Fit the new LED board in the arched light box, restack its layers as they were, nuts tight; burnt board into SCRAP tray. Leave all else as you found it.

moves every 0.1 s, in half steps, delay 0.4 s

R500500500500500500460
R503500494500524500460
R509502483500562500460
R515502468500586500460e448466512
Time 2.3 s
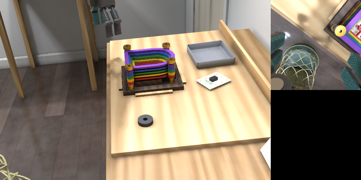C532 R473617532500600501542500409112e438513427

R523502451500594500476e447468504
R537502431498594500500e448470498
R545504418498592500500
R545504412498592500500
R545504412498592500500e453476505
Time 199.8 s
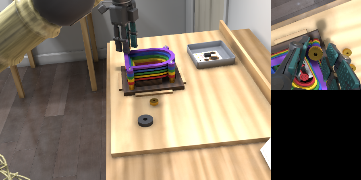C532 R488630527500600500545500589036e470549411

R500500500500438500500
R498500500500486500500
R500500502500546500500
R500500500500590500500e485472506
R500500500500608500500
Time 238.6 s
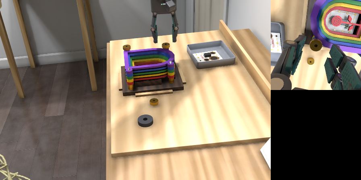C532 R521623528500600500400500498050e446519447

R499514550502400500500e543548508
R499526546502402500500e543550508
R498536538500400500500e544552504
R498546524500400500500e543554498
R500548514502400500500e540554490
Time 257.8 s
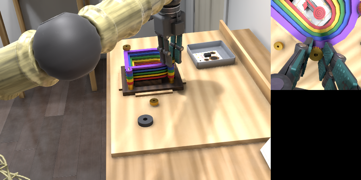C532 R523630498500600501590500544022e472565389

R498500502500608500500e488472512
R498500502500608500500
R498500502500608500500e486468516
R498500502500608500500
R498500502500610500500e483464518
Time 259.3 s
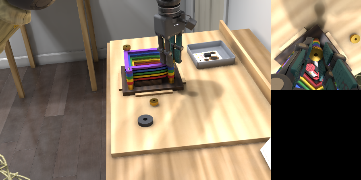C532 R523630498500600501416501446022e458537403

R498502500498562500500e481474534
hold
hold
R498502500500494500514e499498506
R498502500500482500500e494494511
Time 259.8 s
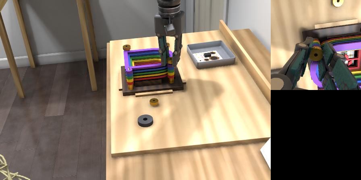C532 R523630498500600500409500541022e450524416

R498502502500452500500
R500498502500424500500
R500500500500406500500
R500500500500394500500e533542452
R500498502500386500500e536550449
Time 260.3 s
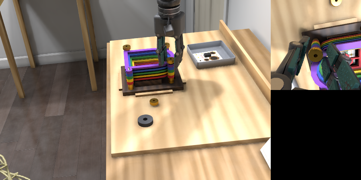C532 R523630498500600500406500535036e449523418

R500500500500386500500e535552453
R500500500500388500500
R500498502500388500500e528546464
R500498502500388500500
R500500500500388500500e524546471
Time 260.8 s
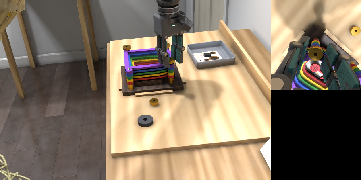C532 R523630498500600500417500445036e455532407

R500500500500390500500
R498500502500390502500e522542477
R498500502500392500500
R500500500500394500500e519538483
R500498500500394500500
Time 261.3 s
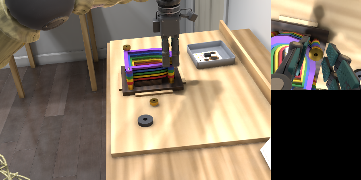C532 R523630498500600500506500400036e463544398

R500500502500394500500e516536486
R498500502500392500500
R498500500500392500500e514532490
R500500500500394500500
R500500502500394500500e513530492
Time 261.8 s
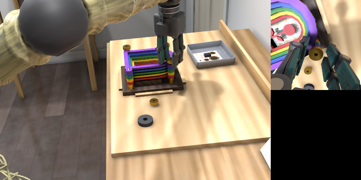C532 R523630498500600500587500451036e467554393

R500500502500392500500
R500500500500392500500e511528494
R498500500500394500500
R498498500500394500500e509526493
R498498502500392500500
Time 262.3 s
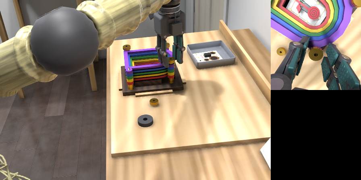C532 R523630498500600500588500547036e471562390

R500500502500394500477e509524495
R500500502500420500500
R500500500500460500500
R498500500500514500500
R498500502500568500500e496488501
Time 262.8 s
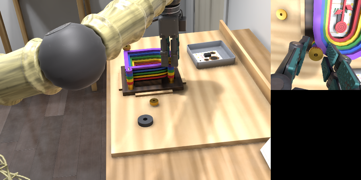C532 R523630498500600500508500600036e473569388

R498500502500598500500
R498500502500606500500e491478505
R498500502500606500500
R498500500500604500500e491478505
R498500500500604500500
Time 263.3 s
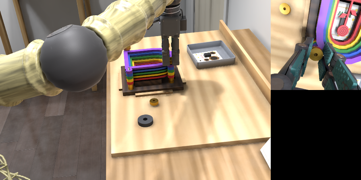C532 R523630498500600500513500599022e474570388

R498500500500606500500e491476507
R498500502500606500500
R498500502500606500500e490474511
R498500502500606500500
R498500500500608500500e488470512
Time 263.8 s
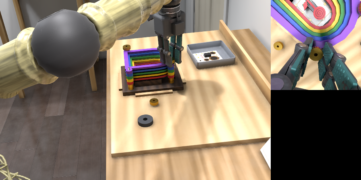C532 R523630498500600501590500544022e471563390

R498500500500610500500
R498500500500610500500e486468516
R498500502500608500500
R498500502500610502500e485466520
R498500502500610502500
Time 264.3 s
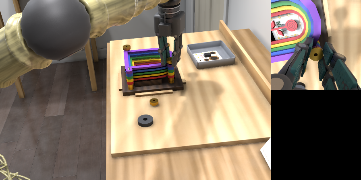C532 R523630498500600501586500449022e468556392

R498500502500610500500e483462522
R498500500498610500500
R498500500498612500500e478458529
R498500502498614500500
R498500502500616500500e472454538
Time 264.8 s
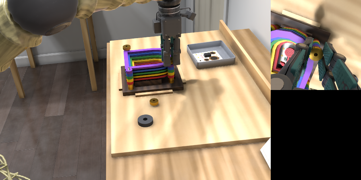C532 R523630498500600501501501400022e464546397

R498500502500616500500
R498502500500618502500e468452550
R498502500498618502500e466452554
R498502500498620500500e465452561
R498502500498594500500
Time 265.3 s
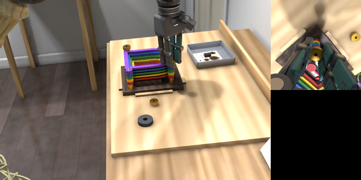C532 R523630498500600501413501450022e457535405

R498502500498546500500
hold
hold
R498502500498494502514
R498502500498482502500e497496510
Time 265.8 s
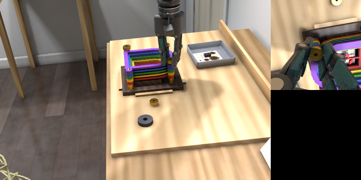C532 R524630498500600501409500543022e448522418

R498500500500452500500
R497498504500424500500
R500500500500406500500
R502502500500394500500e534542448
R500500502500386500500
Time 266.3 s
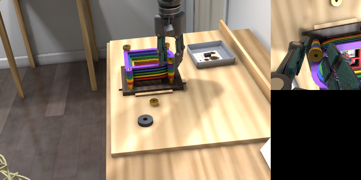C532 R523630497500600500406500535036e447521420

R500498500500382500500e536552449
R500500500500384500500
R500500500500386500500e530552458
R498498502500388500500
R498500502500388502500e527548470
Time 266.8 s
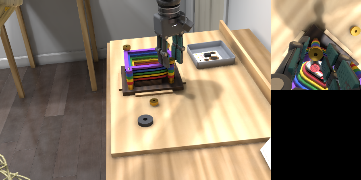C532 R523630498500600500417500444036e454530410

R500498502500390502500
R502500500500390500500e522542475
R500500500500392500500
R498500500500394500500e519538481
R498500502500394500500
